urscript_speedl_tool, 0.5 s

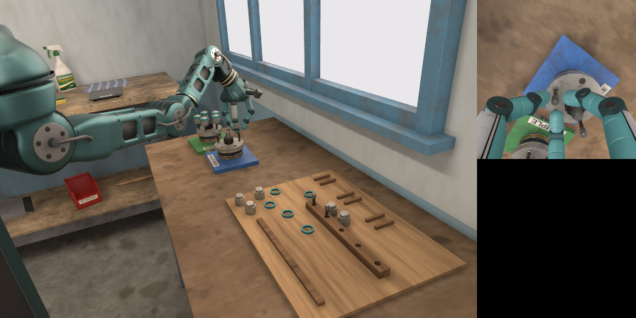R -39 382 1050, 0 100 0, -92 0 -39, 19, tips 0 -18 153, 16 9 152, -16 9 152. Base. Camera 498, -4 43 90, 99 10 0

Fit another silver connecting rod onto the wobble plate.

speedl(in_tool([0.201, -0.010, -0.039, 0.00, -0.01, 0.07]), a=5)
rq_move(219)
set_thumb([0.000, 0.000, 0.000])
set_index([0.000, 0.000, 0.000])
set_middle([0.000, 0.000, 0.000])
set_base([0.000, 0.000, 0.000])
